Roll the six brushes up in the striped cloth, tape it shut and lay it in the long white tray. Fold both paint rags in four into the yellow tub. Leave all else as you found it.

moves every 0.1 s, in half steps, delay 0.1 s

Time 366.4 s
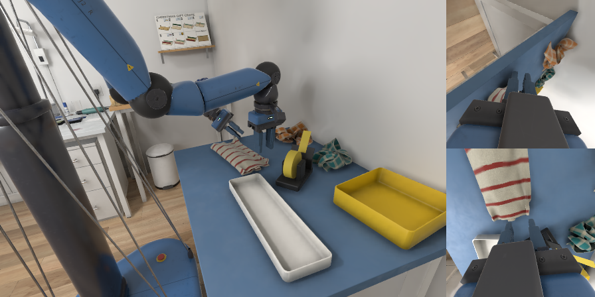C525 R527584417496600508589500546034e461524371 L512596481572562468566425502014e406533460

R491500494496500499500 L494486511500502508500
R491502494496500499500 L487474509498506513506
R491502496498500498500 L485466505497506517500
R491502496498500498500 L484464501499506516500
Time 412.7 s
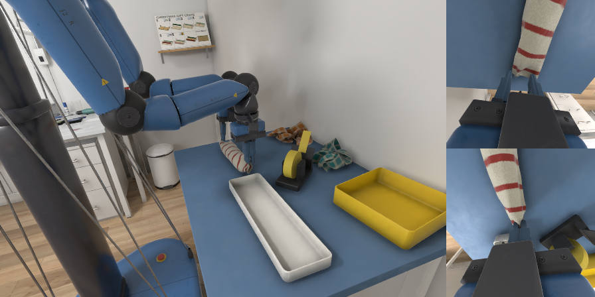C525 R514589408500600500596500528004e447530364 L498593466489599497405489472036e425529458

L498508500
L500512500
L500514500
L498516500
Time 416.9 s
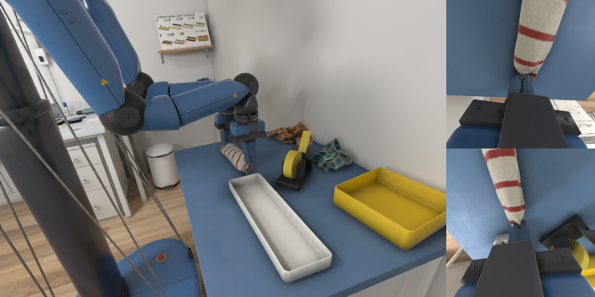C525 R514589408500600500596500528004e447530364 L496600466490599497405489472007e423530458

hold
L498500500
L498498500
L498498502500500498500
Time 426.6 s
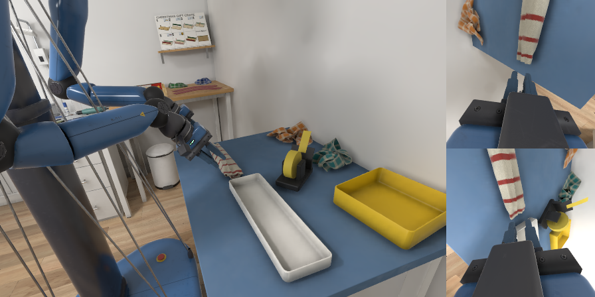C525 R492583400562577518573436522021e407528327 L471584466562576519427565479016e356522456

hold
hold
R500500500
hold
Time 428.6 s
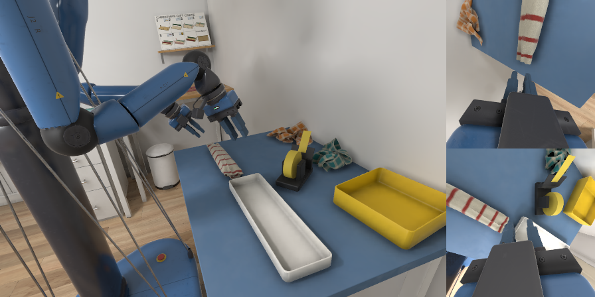C525 R510566405542591504581465454027e426533351 L471584466562577518427564479016e356522456

R524484507509526513500
R524486507510526510500
R524488507510524510503
R524490505511526512500
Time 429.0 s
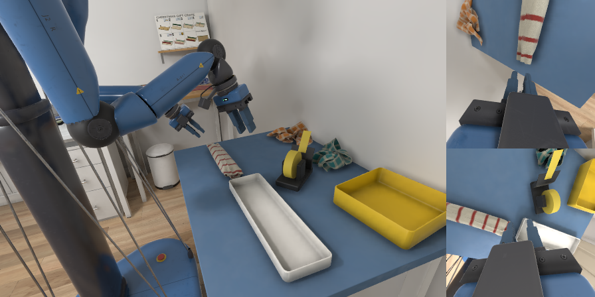C525 R515562407534594503573476436027e434532357 L471584466562577518427564479016e356522456

R524490507511526512500
R524492507509524513500
R524494507509526513500
R526494507508528509500
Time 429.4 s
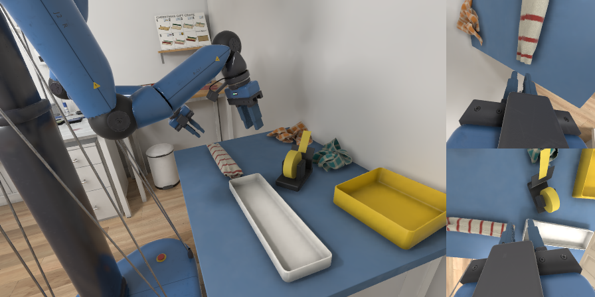C525 R520561409526596505561488421030e442531362 L471584466562577518427564479016e356522456

R526496505506528507500
R525498503504528507500
R529498500501528506500
R531496500501530504500
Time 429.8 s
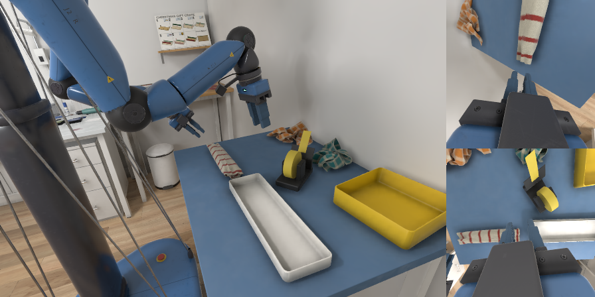C525 R526560410521598503542494410030e450529366 L471584466562577518427564479016e356522456

R531496500501530506500
R530498498501528506500
R530498496501530506500
R530498496501530506500
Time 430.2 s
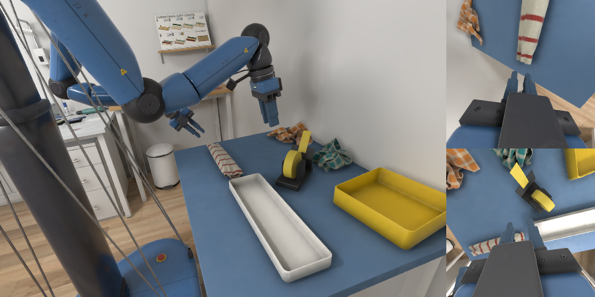C525 R533560409517599499521496402030e457525370 L471584466562577518427564479016e356522456

R530496496501528506500
R532498496501528504500
R532498496501530504500
R530498496503530505500
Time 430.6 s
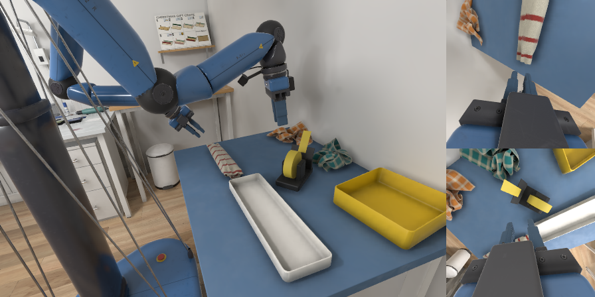C525 R540559408512599497498497400030e465522372 L471584466562577518427564479016e356522456

R530498496503530505503
R530498496501530506500
R530498496501528506500
R528498496501528504500
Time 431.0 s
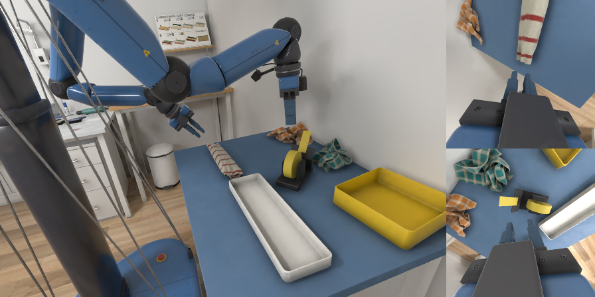C525 R547559408507600496475498403033e472517374 L471584466562577518427564479016e356522456

R526498499501530504500
R526498499501530506500
R525498501501528506500
R523498503503528505500
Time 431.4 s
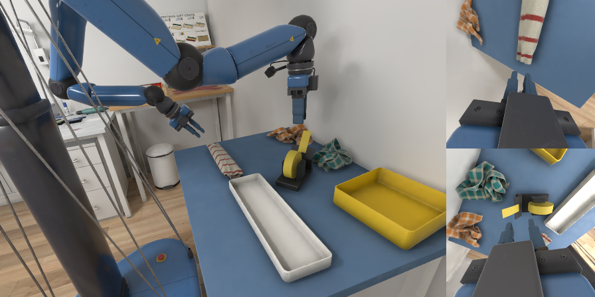C525 R553559407501600496454497411033e480511376 L471584466562577518427564479016e356522456

R521500504503528504500
R520508508500518502500
R517518513
R514526520
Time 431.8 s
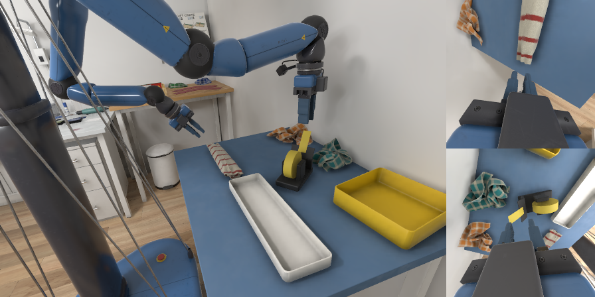C525 R558560409498600497440496420033e486506378 L471584466562577518427564479016e356522456

R513532522
R507522513
hold
L500498500
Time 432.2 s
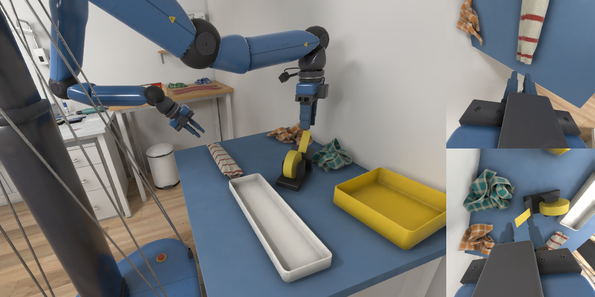C525 R560566412498600497440496420033e489501380 L471584466562577518426564479016e356522456

hold
hold
hold
R500508502
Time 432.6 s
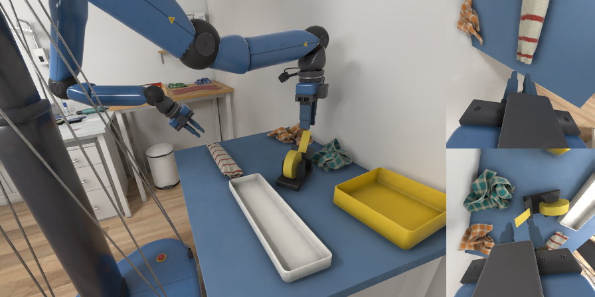C525 R560565412498600497440496420033e489501380 L471584466562577518427564479016e357522456

R500516502
R500518502
R500518500
R500518500
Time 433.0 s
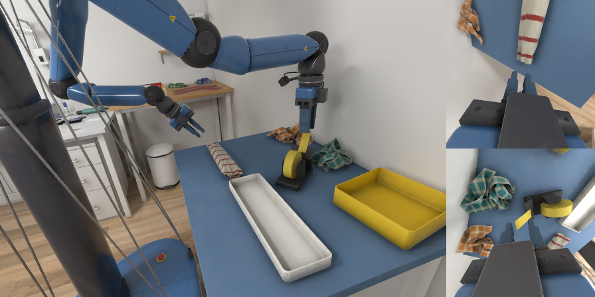C525 R560569412498600497440496420033e489501380 L471584466562577518427564479016e357522456

R500518500
R500518502
R500516502
R500510500
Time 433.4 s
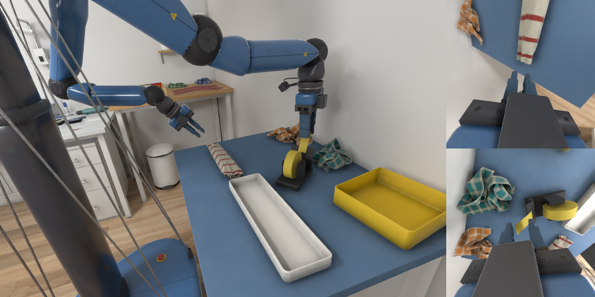C525 R560573413498600497440496420033e490500381 L471584466562577518427564479016e357522456

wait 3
R500500500500500500467
hold
R500498500
hold
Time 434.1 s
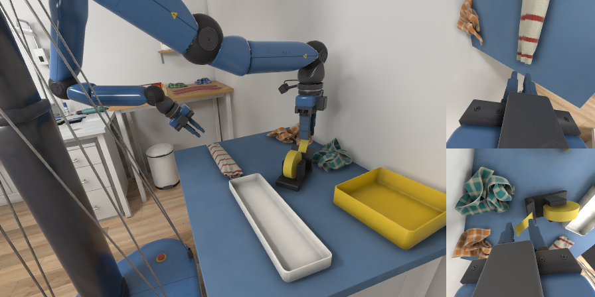C525 R560574413498600497440496420033e490499381 L471584466562577518427564479016e357522456

hold
hold
hold
hold
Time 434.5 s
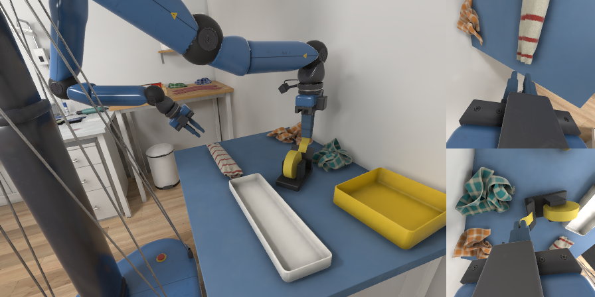C525 R560574412498600497440496420001e490499381 L471584466562577518427564479016e357522456

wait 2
R497496496
R495490495
R494490493
R494490493
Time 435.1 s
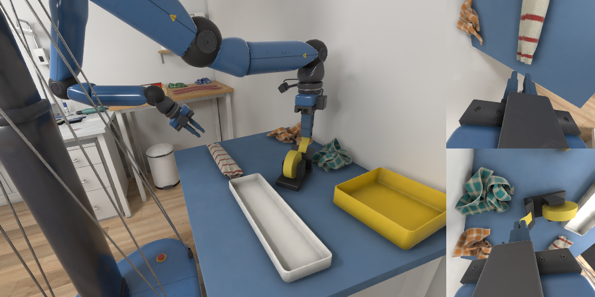C525 R560573412498600497440496420001e489501380 L471584466562577518426564479016e357522456

R493490493
R494490493
R495488495
R495486495
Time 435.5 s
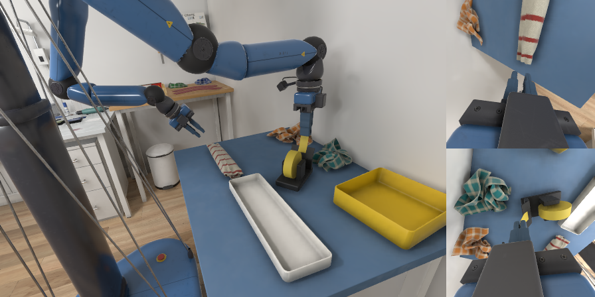C525 R558571410498600496440496420001e487504379 L471584466562577518426564479016e357522456

R494486493
R494486493
R494488493 L498500500
R494490493
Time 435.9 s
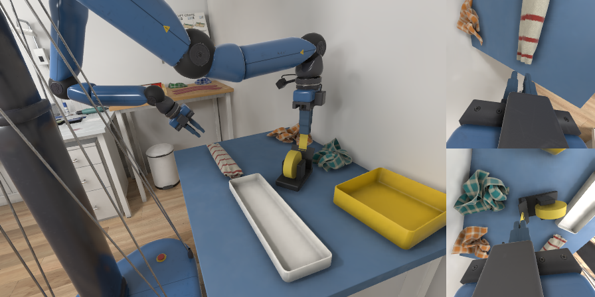C525 R557569409498600497440496420001e485506378 L471584466562577518427564479016e357522456

R494490493
R494488491
R492486491
R492486491
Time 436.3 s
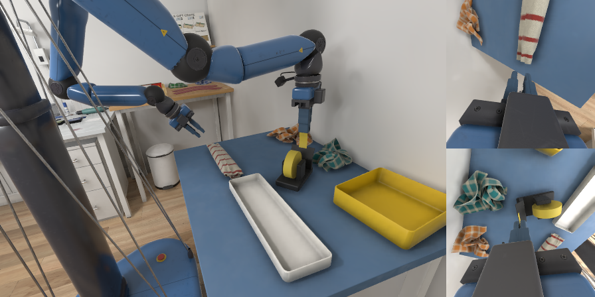C525 R556567407498600497440496420001e484508377 L471584466562577518426564479016e356522456

R492488491
R492488491
R492486491
R494486491
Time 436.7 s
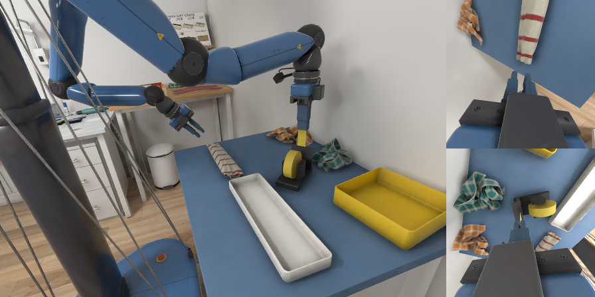C525 R554564405498600497440496420001e482509375 L471584466562577518427564479016e356522456

R492484489
R492482491
hold
R500496498
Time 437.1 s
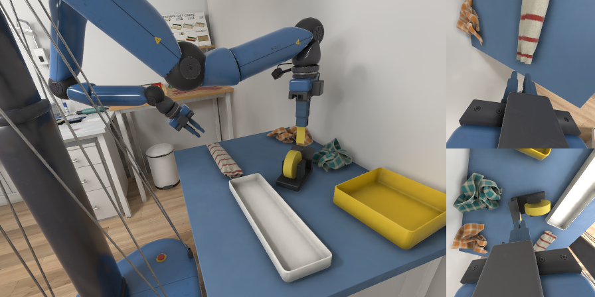C525 R553561403498600497440496420001e481511374 L471584466562577518427564479016e356522456

hold
R500500500
R498500500500498500500
R488496502499488496500 L502496500500500502500
